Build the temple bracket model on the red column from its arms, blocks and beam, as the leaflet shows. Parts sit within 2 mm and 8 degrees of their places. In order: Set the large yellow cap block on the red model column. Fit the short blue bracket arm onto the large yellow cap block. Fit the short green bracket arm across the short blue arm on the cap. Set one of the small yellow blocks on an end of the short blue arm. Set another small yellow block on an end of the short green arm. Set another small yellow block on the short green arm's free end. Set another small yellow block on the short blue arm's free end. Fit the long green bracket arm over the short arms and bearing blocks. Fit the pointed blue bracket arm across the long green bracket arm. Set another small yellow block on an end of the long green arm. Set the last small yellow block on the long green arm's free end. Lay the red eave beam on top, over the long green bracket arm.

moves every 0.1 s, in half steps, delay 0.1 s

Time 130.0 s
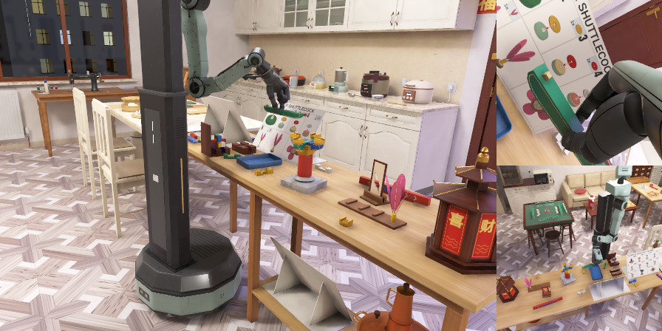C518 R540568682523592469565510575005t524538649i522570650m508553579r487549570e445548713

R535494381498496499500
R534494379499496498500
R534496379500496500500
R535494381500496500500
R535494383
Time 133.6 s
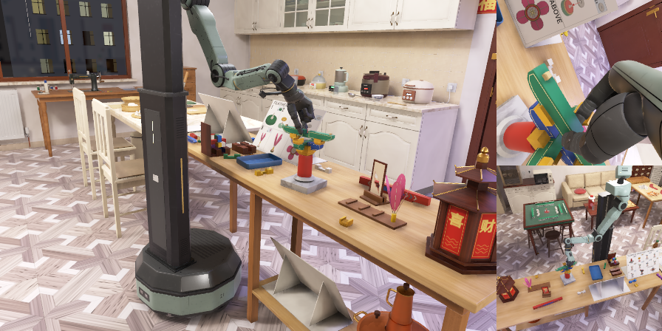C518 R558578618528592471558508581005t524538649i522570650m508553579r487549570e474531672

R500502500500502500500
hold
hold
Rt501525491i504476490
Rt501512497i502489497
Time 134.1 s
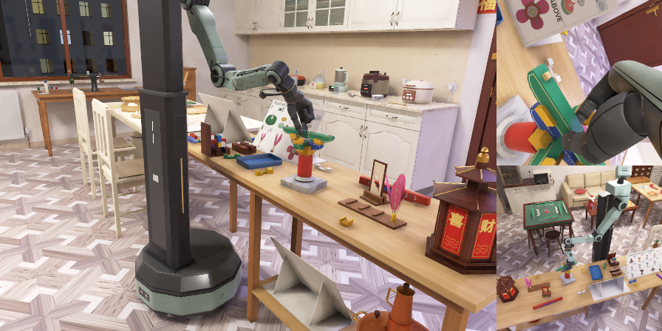C518 R558579618527592471558508581005t524538649i522570650m508553579r487549570e474531673

Rt501500500i501500500
Rt500499500i501500500
Ri500500499
Rt500500499i499500499
Rt500499500i499501500
Rt499495500i499506500m500500502r500500502
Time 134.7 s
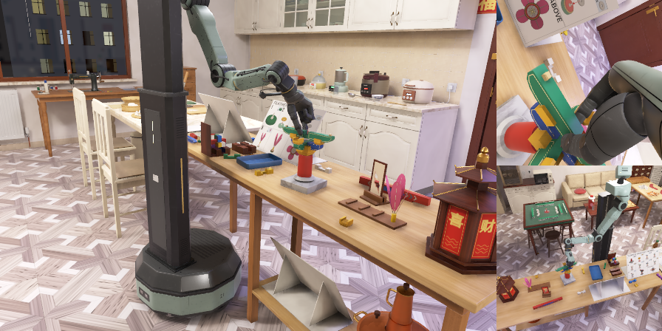C518 R558579618527592471558508581009t524535649i521573650m508553579r487549570e474531673

Rt497491500i498511500m500500506r500499505
Rt497494500i499509500r500499507
Rt497498500m500500506r500500506
Rt498501500m500499504r500500504
Rm500500503r500500503
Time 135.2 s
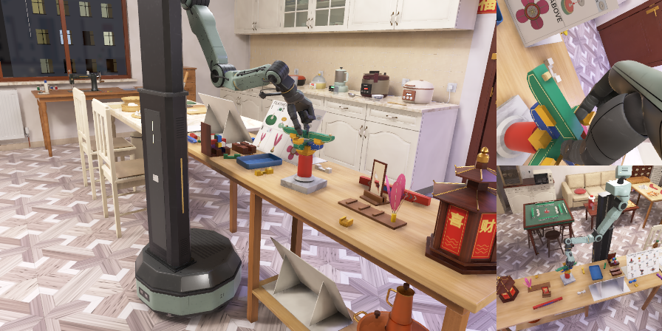C518 R558579618527592471558508581021t520528649i520583650m508552586r487548577e474531673

R499488502m500500502
R499472502m500501502
R491460519502500501500
R478454543503500503500
R465458569505502505500
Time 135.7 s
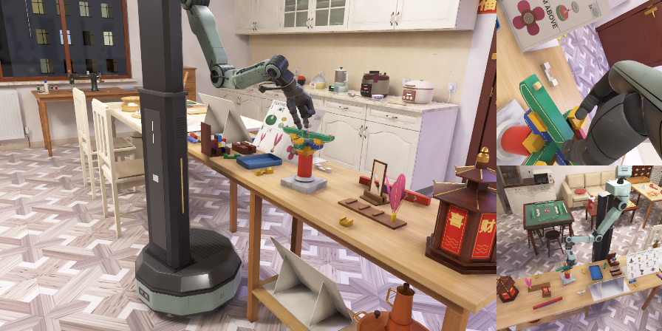C518 R557572621527592472558508581020t520529649i520584650m508553589r487548580e474531673

R455464588506504507500
R452476600509506510500
R453488604511506511500
R455498603511506511500
R453504604512506513500
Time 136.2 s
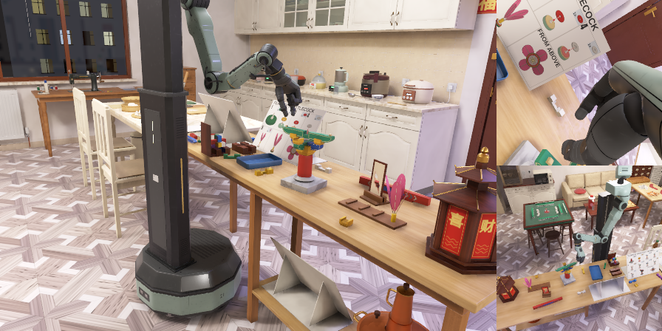C518 R545565647519595477562507578020t520529649i520584650m508553589r487548580e465540688

R453510604514506513500
R453514604514506513500
R453514604514508513500
R455514603514508513500
R455516603514506513500
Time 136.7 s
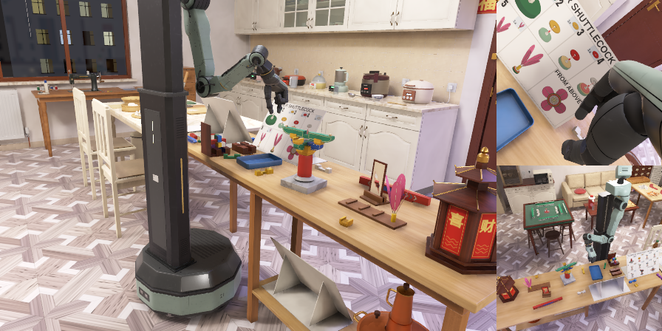C518 R531568675506599486567506574020t520529649i520584650m508553589r487548580e453546704

R455516603514506513500
R455516603513506511500
R453516604513506509500
R454516601513506509500
R456514599513506509500
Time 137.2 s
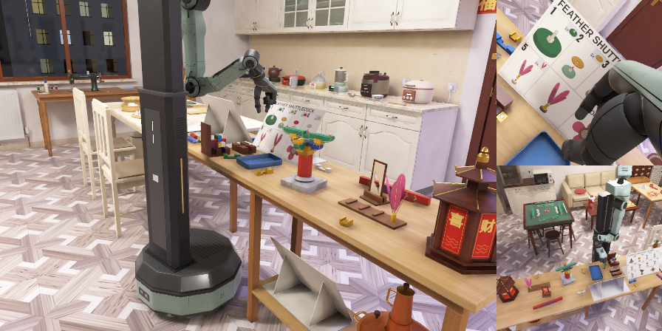C518 R519572704496600497570505571020t520529649i520584650m508553589r487548580e437549717

R461512587510504508500
R467512571507502504500
R477510552507502502500
R485506535
R493502520
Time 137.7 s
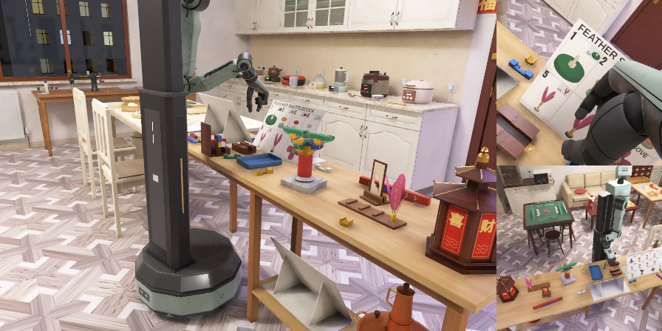C518 R510575724490599503572505569020t520529649i520584650m508553589r487548580e421547722

hold
hold
R500502500
hold
B496500500
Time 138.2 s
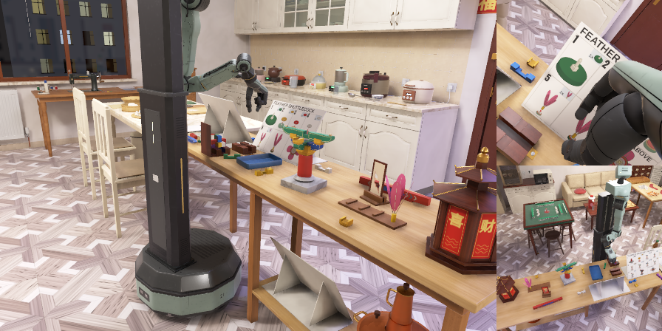C518 R509575726490599504572504569020t520529649i520584650m508553589r487548580e419547722

B488500500
B477500500
R495498495502500499500 B466500500
B458500500
B451500500
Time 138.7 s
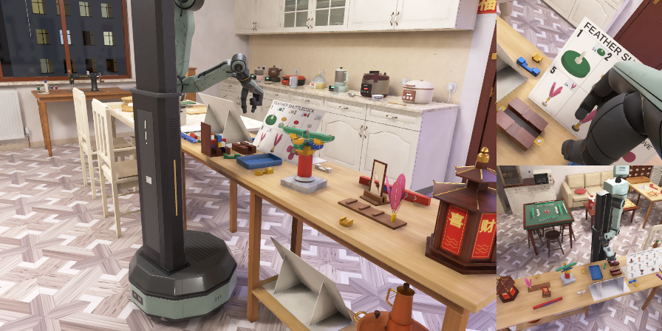C518 R501576718490599505572504569020t520529649i520584650m508553589r487548580e413547716

B446500501
B443500501
B443500501
B445500501
B449500500
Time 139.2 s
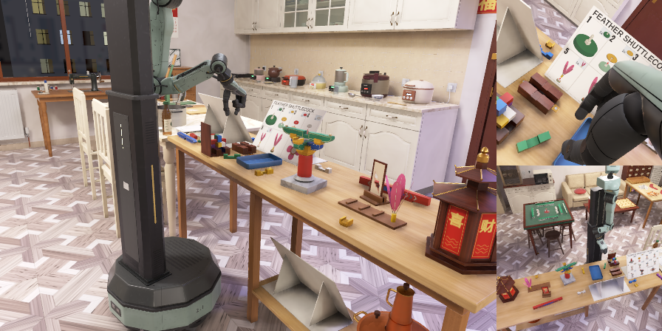C518 R480575696490599505572504569020t520529649i520584650m508553589r487548580e392547695

B455500500
B464500500
B474500500
B484500500
hold
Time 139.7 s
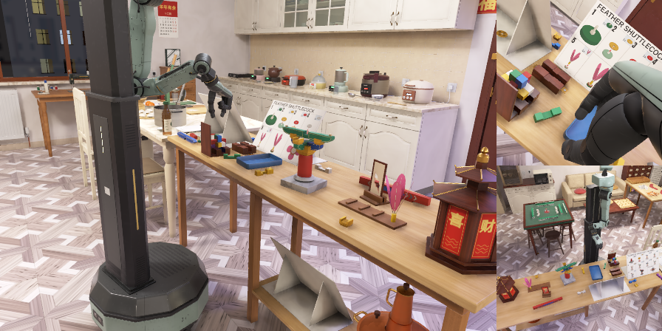C518 R466575681491599505572503569020t520529649i520584650m508553589r487548580e377547679

hold
R508494521 B500500500
R512486538502502501500
R517478556505502503500
R520472575505502503500
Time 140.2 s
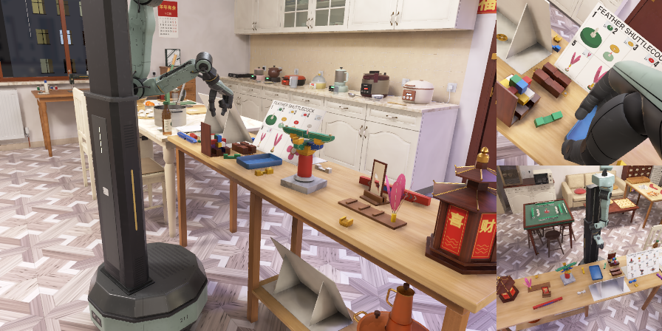C518 R467574686489599506573504569020t520529649i520584650m508553589r487548580e376547676

R520470592507504504500
R517472601508504506500
R505478606510504506500
R492484610512504505500
R477490609512506505500
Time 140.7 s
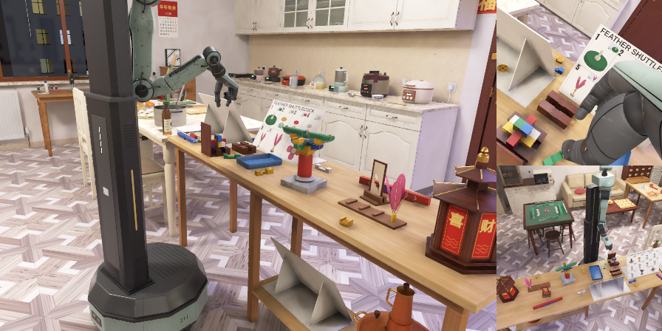C518 R471567713484598512575504566020t520529649i520584650m508553589r487548580e384548670

R465500609512506507500
R454508607514506507500
R447514603514506507500
R439520599514506507500
R437522597514506507500
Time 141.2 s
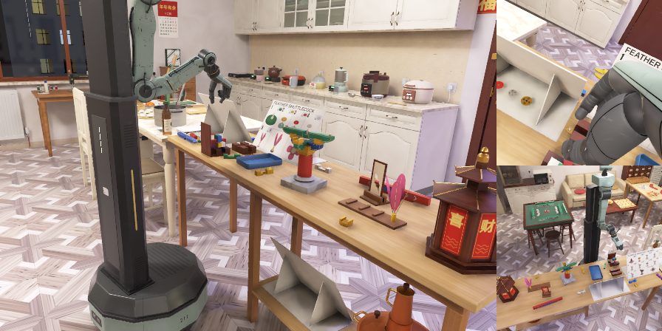C518 R459568743479595522578503563020t520529649i520584650m508553589r487548580e384548666

R436524596515506509500
R436534594515506509500
R433546590515506509500
R433560584514506507500
R435574573512506507500
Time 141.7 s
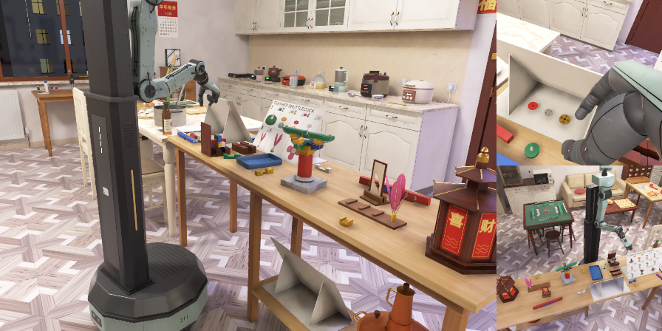C518 R442578769474591533581502559020t520529649i520584650m508553589r487548580e386548661

R435586561512506507500
R439596551512506507500
R442602540512504507500
R451598532512504505500
R459586523509504504500
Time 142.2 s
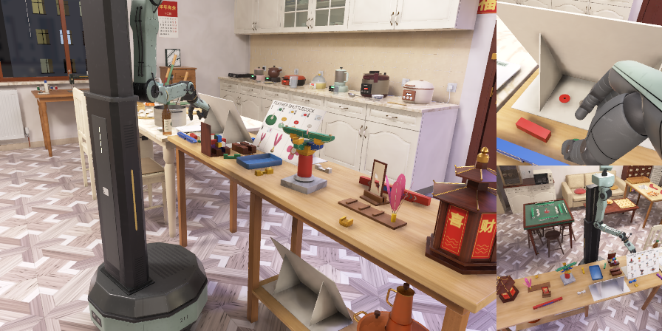C518 R425602785471585543583501555020t520529649i520584650m508553589r487548580e389548660

R467566517
R478546512504502501500
R487530507
R494514502
hold
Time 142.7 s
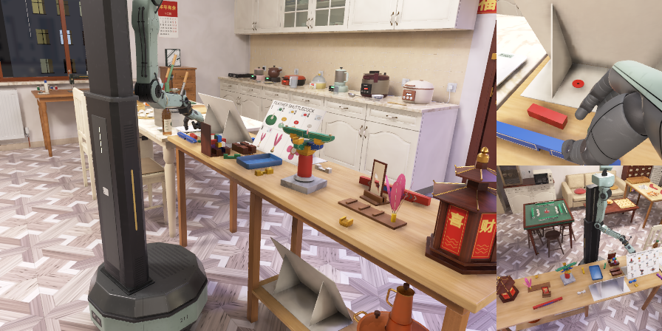C518 R418616789470583547584500554020t520529649i520584650m508553589r487548580e391548662

hold
R500500500
hold
R493510506
R487522514
R479536522
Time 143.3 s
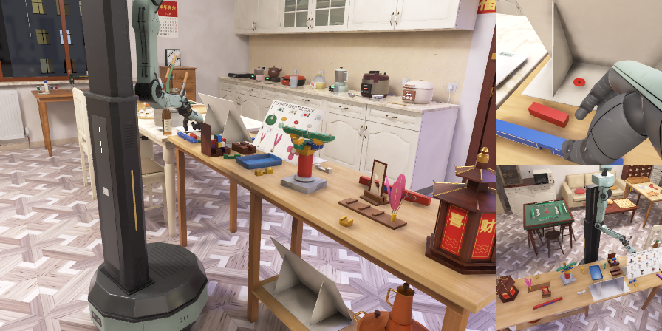C518 R417618790470583547584500553020t520529649i520584650m508553589r487548580e391548663

R476546525501498502500
R480548520
R490542511
R496530501
R499518498
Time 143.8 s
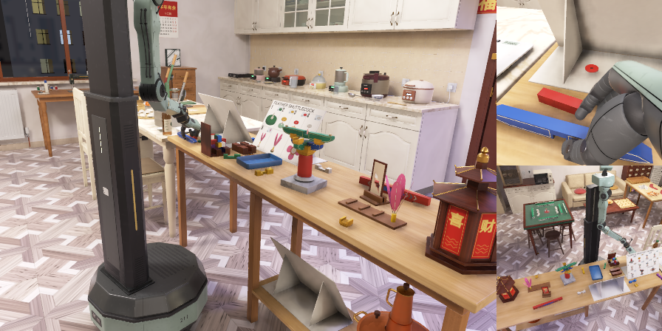C518 R413629795469583547584500554020t520529649i520584650m508553589r487548580e393549671

R501510498
R500504500
hold
hold
Rt500501500i500499500
Rt500504500i500495500
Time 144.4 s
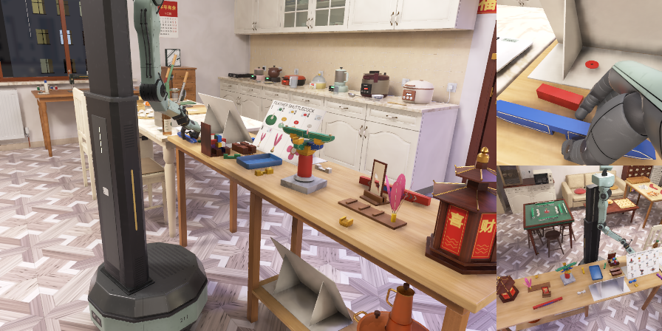C518 R413631795469583547584500554020t520529649i520584650m508553589r487548580e394549672

Rt500505500
Rt500505500i501494500
Rt500504500i501494500
Rt500504500i501494500
Rt499504500i500494500
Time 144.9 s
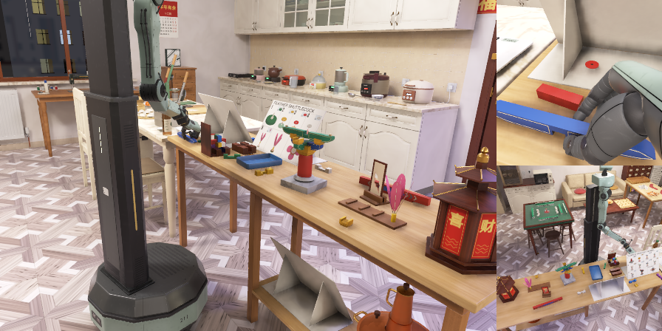C518 R413631795469583547584500554010t520535649i521575650m508553589r487548580e394549672

Rt499504500i500494500
Rt500502499i500496499
Rt502514495i503485494m500500498r500500498
Rt503526491i505474489m500499496r500500496
Rt504532487i506470486
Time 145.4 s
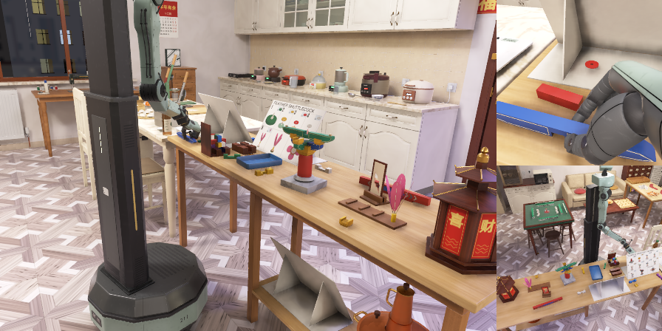C518 R413631795469583547584500554005t520538648i522571650m508553588r487548578e394549672

Rt504531488m500500496r500500496
Rt505531488i505470486m500500496r500500497
Rm500500496r500500497
Rm500500496r500500497
hold
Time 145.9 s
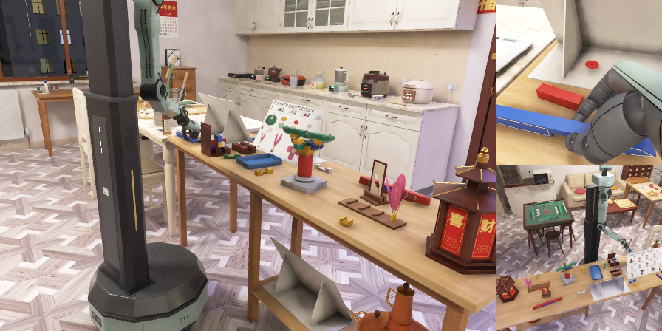C518 R413631795469583547584500554004t519539648i521571650m508552582r487548573e394549672

Rt507531488m500500497r500501497
hold
hold
hold
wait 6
R500490500
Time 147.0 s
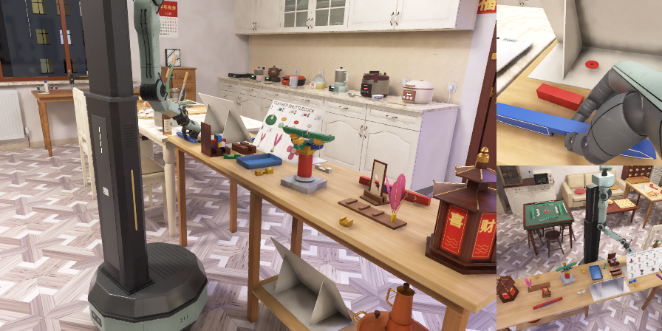C518 R413631795469583547584500554004t520539648i521571650m509552578r487549569e394549672

R500480500
R500474500
R500472500
R500480500
hold
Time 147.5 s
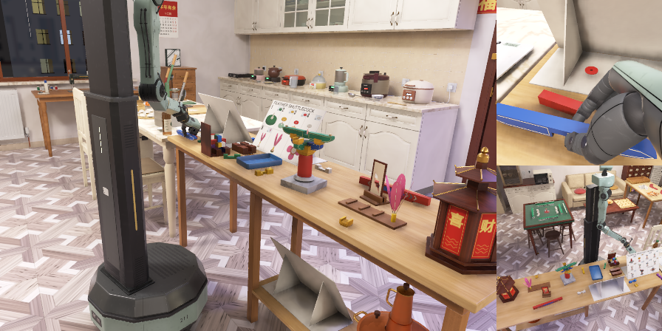C518 R413626795469583547584500554004t520539648i521571650m509552578r487549569e393549670

hold
R506482498
R511462493
R524444483
R539428475
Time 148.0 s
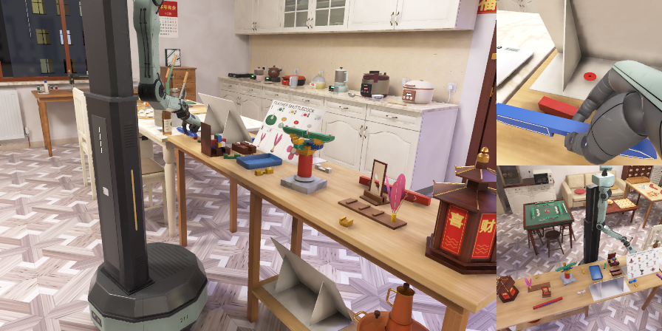C518 R414621794469583547584500554004t520539648i521571650m509552578r487549569e393548667

R549410468
R555402465
R557398464
R557396464
R560398461
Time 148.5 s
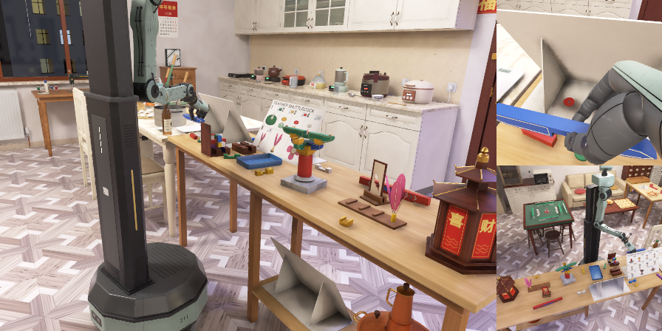C518 R427597785469583547584500554004t520539648i521571650m509552578r487549569e388548659

R563402458
R568408451
R572418444
R574432437
R575446432
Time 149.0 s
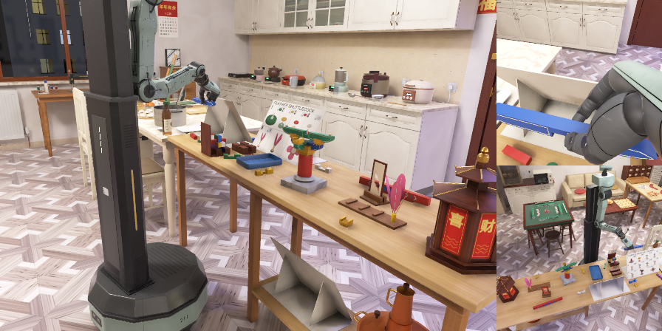C518 R444571772469582547584500554004t520539648i521571650m509552578r487549569e385548661

R576458428
R576468426
R577478424
R578482421
R579484417498504501500
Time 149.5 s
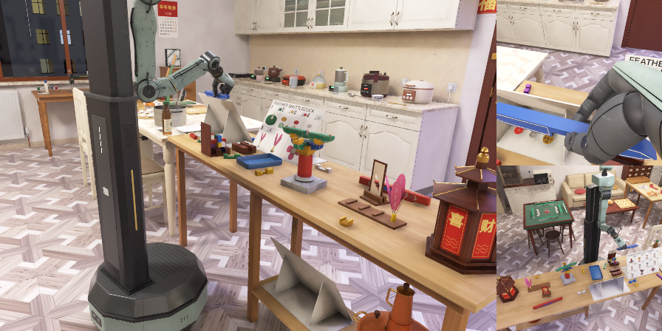C518 R464560752469582548584500554004t520539648i521571650m509552578r487549569e388548669

R583484414498512501500
R584484409498520501500
R583484408498524501500
R583486406498528501500
R580490404498530501500
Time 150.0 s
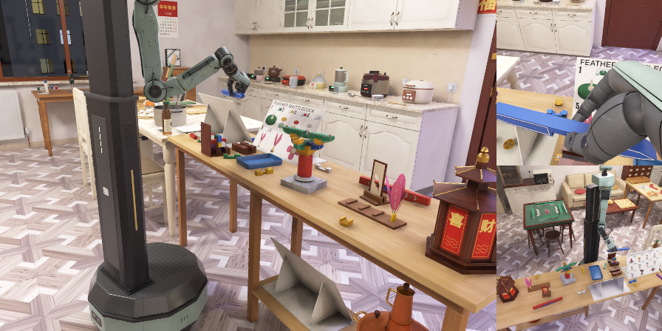C518 R486555728475582551590500543004t520539648i521571650m509552578r487549569e398548672

R577494401498532501500
R572496398498534501500
R567502395500534500500
R564506392499536498500
R560510391498536501500
